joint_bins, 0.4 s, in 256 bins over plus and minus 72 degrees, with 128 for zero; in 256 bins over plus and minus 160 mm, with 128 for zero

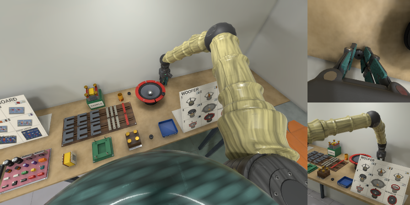R joints 98 28 30 64 -49 -47 13, 896 -386 37, 0 0 -100, -3 100 0, 23. Torso joints 781. Base. Head -19 52. Camera 122 -26 842, 58 -20 -79, -33 -94 0

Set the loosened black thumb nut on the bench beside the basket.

125 128 129 126 128 129 127 40 128 128 128 128 128 128
